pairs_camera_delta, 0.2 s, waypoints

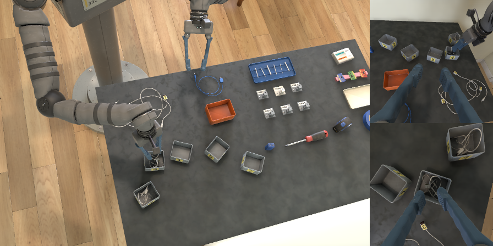R -123 114 1365, 7 56 82, -82 50 -27, 26. L 40 -207 1290, -5 95 30, -99 -2 -10, 36. Camera 2226, 10 -34 -93

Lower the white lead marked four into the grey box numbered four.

R: position x=+7 y=+10 z=+2 rotation rx=+0.1 ry=+0.0 rz=+0.1 grip=-26 | L: position x=+0 y=+0 z=+0
